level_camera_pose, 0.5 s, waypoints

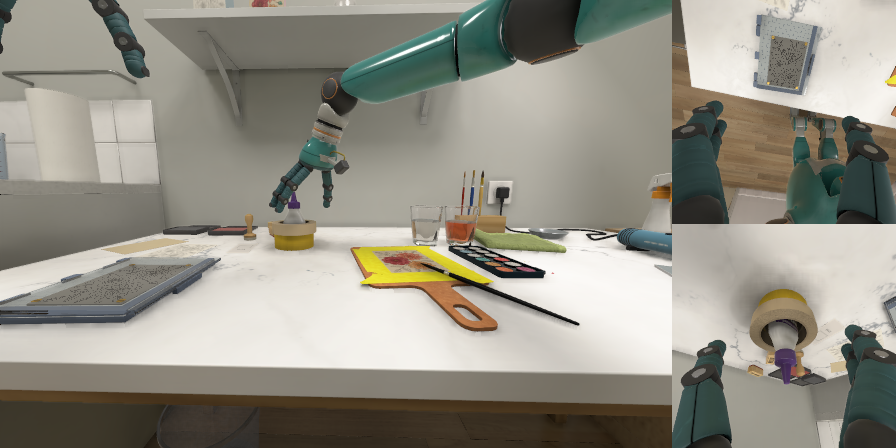R -73 28 530, -34 90 28, -67 -2 -74, 126, tips 0 -75 146, 12 74 146, -12 74 147. L -288 -136 255, 0 100 0, 99 0 14, 126, tips 0 75 145, 12 -74 147, -12 -74 147. Camera 887, 0 14 99, 100 0 0
R482507383466590528433498426126t500500500i500500500m500500500 L428466314500600500599500514126t500500500i500500500m500500500

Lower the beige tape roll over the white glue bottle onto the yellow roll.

R493489373466590528433498426126m500499500
